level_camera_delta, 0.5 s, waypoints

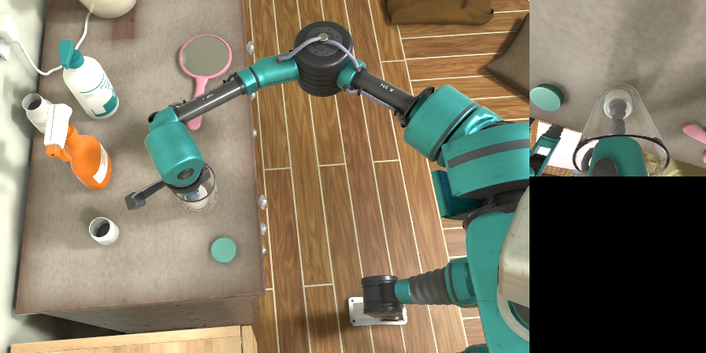R -134 858 296, 0 100 0, -70 0 72, 40. Camera 1710, 0 93 36, 100 0 0

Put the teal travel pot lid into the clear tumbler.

R502434496500500500500
